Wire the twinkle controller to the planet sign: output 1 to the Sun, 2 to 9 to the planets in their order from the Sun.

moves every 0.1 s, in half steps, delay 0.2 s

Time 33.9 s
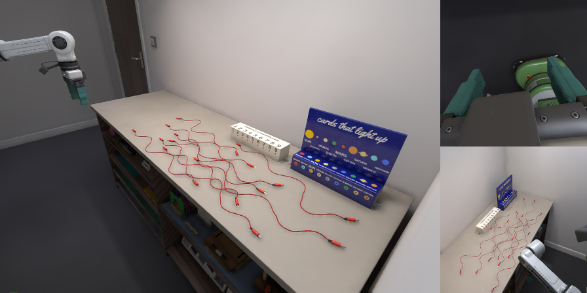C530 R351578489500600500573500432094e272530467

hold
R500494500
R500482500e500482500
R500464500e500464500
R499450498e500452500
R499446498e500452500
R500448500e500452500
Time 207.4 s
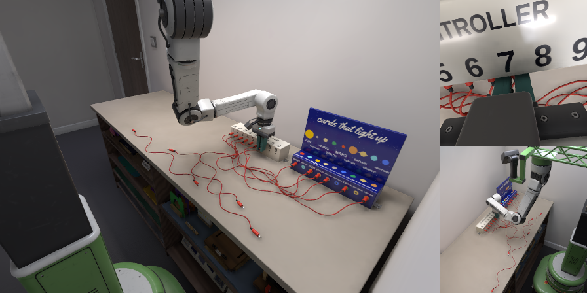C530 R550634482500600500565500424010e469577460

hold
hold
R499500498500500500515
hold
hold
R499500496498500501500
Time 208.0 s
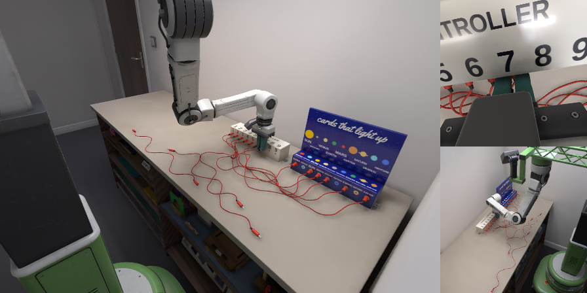C530 R550634482500600501565500424010e469577460

hold
hold
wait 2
R487486490
R477472479500502500500
R469466465500514500500
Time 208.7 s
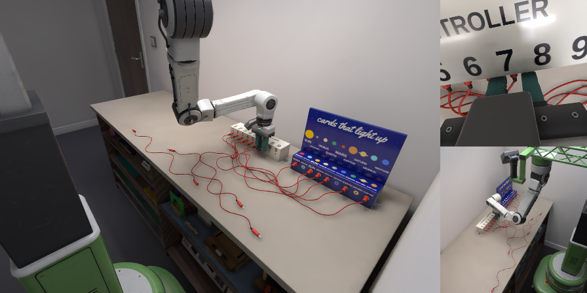C530 R549634482500600500565500424025e468577460

R466468453500528500500e459488506
R467476444500536500500e459484510
R470484441500538500500e463484510
R475492439498538501500
R477496438498538501500
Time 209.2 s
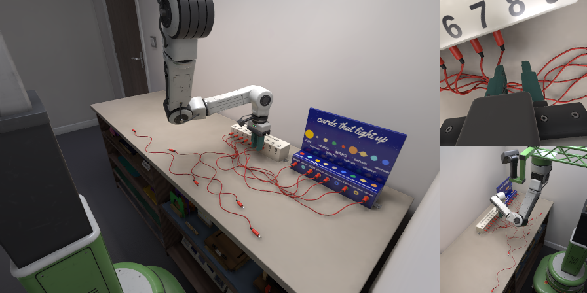C530 R541627471500600500549500413025e458575461

R478498435500538500500
R478498435500538500500
R478498435499538503500
R479500437499538503500e493484520
R481500437500538500500e496484521
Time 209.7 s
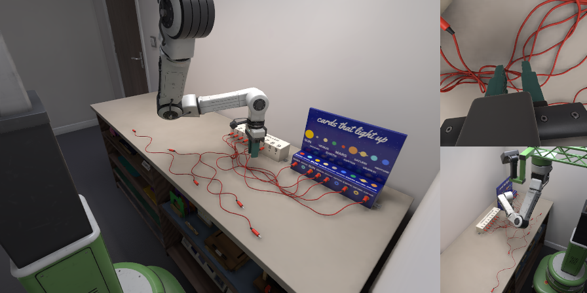C530 R535626454500600500516500401025e452571463

R479500437500538500500e497486520
R478500435498538501500e502490516
R478500435498538501500e507492517
R480498435500538500500e512494514
R480498435500538500500e517496515
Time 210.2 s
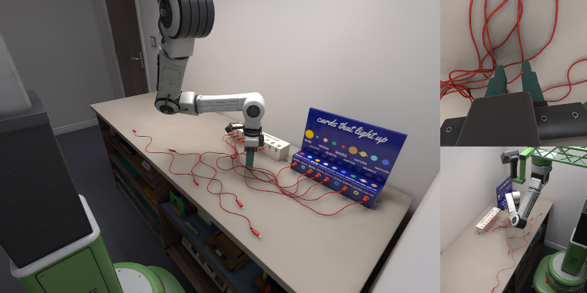C530 R530626439500600500485500401025e452568467

R479498437500538500500
R479500437498538501500
R479500437500538500500
R480500435500538500500
R480502435500538500500e538510504
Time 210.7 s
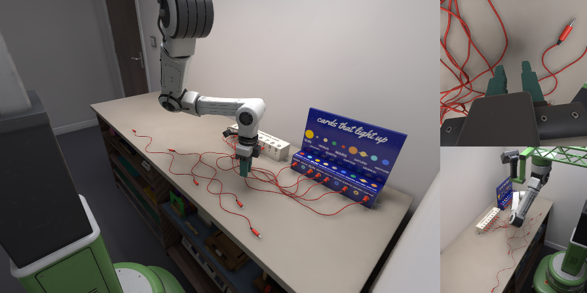C530 R524626423500600500452500412025e456568471

R479506437498538501500e542510503
R481518443498538501500
R484530450500538500500
R490538470500532500500
R497538486500524500500
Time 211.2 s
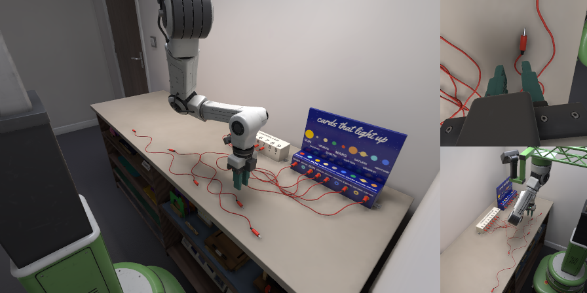C530 R519629405500600500422500437025e468571470

R499524498500514500500
hold
hold
hold
R502516499495500498500
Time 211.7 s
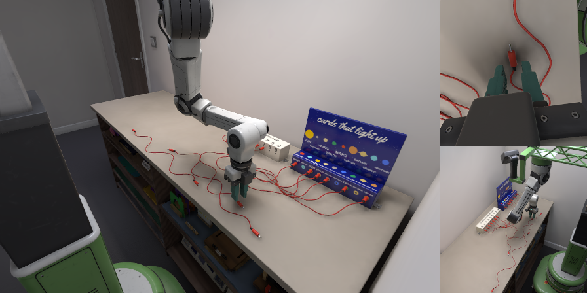C530 R518635402500600500414500450025e470571471

R502532499491500495500e493488514
R502536499492500497500
R502530499
R500518500
hold
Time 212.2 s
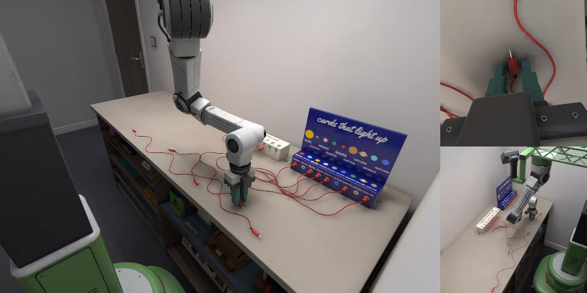C530 R518641402502600496414499450025e469570472

hold
R500498500499500498475
hold
R500500500
hold
